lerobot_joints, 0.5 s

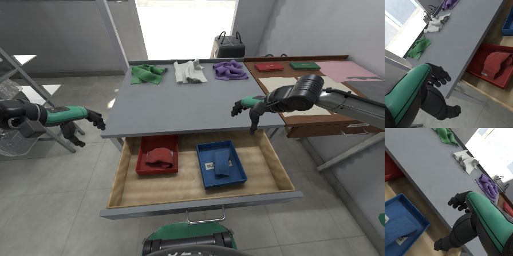R joints 63 78 -62 127 61 -57 33, 468 -229 890, -1 0 -100, 94 35 -1, 87, tips 15 -5 124, 21 97 125, 4 98 125, -13 99 122, -27 94 107. L joints 104 93 -103 126 83 -47 5, 440 295 903, 0 0 -100, -87 50 0, 60, tips 15 -10 125, 21 -84 125, 4 -84 125, -12 -85 121, -28 -87 109. Torso joints 222. Base. Head -5 42. Camera 147 -7 1266, 63 -6 -77, -9 -100 1
{"right_j1.pos": 62.9, "right_j2.pos": 77.7, "right_j3.pos": -61.9, "right_j4.pos": 126.8, "right_j5.pos": 61.3, "right_j6.pos": -56.6, "right_j7.pos": 33.0, "right_grip.pos": 91, "right_thumb_x.pos": 15.0, "right_thumb_y.pos": -4.5, "right_thumb_z.pos": 124.4, "right_index_x.pos": 21.4, "right_index_y.pos": 97.1, "right_index_z.pos": 125.3, "right_middle_x.pos": 4.1, "right_middle_y.pos": 98.5, "right_middle_z.pos": 125.4, "right_ring_x.pos": -12.6, "right_ring_y.pos": 98.5, "right_ring_z.pos": 121.7, "right_little_x.pos": -27.3, "right_little_y.pos": 94.3, "right_little_z.pos": 107.3, "left_j1.pos": 104.1, "left_j2.pos": 92.8, "left_j3.pos": -102.7, "left_j4.pos": 125.8, "left_j5.pos": 82.9, "left_j6.pos": -47.5, "left_j7.pos": 4.6, "left_grip.pos": 62, "left_thumb_x.pos": 15.2, "left_thumb_y.pos": -9.5, "left_thumb_z.pos": 124.6, "left_index_x.pos": 20.8, "left_index_y.pos": -84.2, "left_index_z.pos": 125.3, "left_middle_x.pos": 3.8, "left_middle_y.pos": -84.3, "left_middle_z.pos": 125.4, "left_ring_x.pos": -12.5, "left_ring_y.pos": -84.5, "left_ring_z.pos": 121.2, "left_little_x.pos": -27.7, "left_little_y.pos": -87.1, "left_little_z.pos": 109.3, "t1.pos": 221.8, "forward.pos": 0.0, "left.pos": 0.0, "turn_left.pos": 0.0, "pan.pos": -5.0, "tilt.pos": 42.1}

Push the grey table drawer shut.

{"right_j1.pos": 57.8, "right_j2.pos": 93.8, "right_j3.pos": -63.4, "right_j4.pos": 133.8, "right_j5.pos": 63.2, "right_j6.pos": -40.7, "right_j7.pos": 29.5, "right_grip.pos": 46, "right_thumb_x.pos": 15.2, "right_thumb_y.pos": 17.2, "right_thumb_z.pos": 124.5, "right_index_x.pos": 21.4, "right_index_y.pos": 73.3, "right_index_z.pos": 125.3, "right_middle_x.pos": 4.1, "right_middle_y.pos": 75.0, "right_middle_z.pos": 125.4, "right_ring_x.pos": -12.6, "right_ring_y.pos": 74.9, "right_ring_z.pos": 121.7, "right_little_x.pos": -27.4, "right_little_y.pos": 71.2, "right_little_z.pos": 109.0, "left_j1.pos": 104.1, "left_j2.pos": 92.8, "left_j3.pos": -102.7, "left_j4.pos": 125.8, "left_j5.pos": 83.0, "left_j6.pos": -47.5, "left_j7.pos": 4.5, "left_grip.pos": 62, "left_thumb_x.pos": 15.2, "left_thumb_y.pos": -9.4, "left_thumb_z.pos": 124.5, "left_index_x.pos": 20.8, "left_index_y.pos": -84.4, "left_index_z.pos": 125.3, "left_middle_x.pos": 3.8, "left_middle_y.pos": -84.4, "left_middle_z.pos": 125.5, "left_ring_x.pos": -12.4, "left_ring_y.pos": -84.2, "left_ring_z.pos": 121.2, "left_little_x.pos": -27.6, "left_little_y.pos": -87.1, "left_little_z.pos": 109.3, "t1.pos": 221.8, "forward.pos": 0.1, "left.pos": 0.0, "turn_left.pos": 0.0, "pan.pos": -5.0, "tilt.pos": 42.2}
